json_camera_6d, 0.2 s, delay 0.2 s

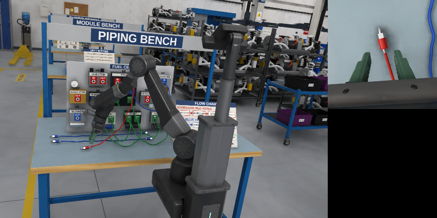R -416 179 1634, -40 90 17, -32 -31 90, 39. Base. Camera 753, 11 -95 -30
{"arm": {"position": [-0.416, 0.179, 1.634], "rotation": [-0.860, -0.307, -0.409, -0.316, -0.309, 0.897], "gripper": 0.039}, "base": [0.000, 0.000, 0.000]}

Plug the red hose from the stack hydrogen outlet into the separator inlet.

{"arm": {"position": [-0.436, 0.213, 1.640], "rotation": [-0.886, -0.266, -0.380, -0.295, -0.309, 0.904], "gripper": 0.033}, "base": [0.000, 0.000, 0.000]}
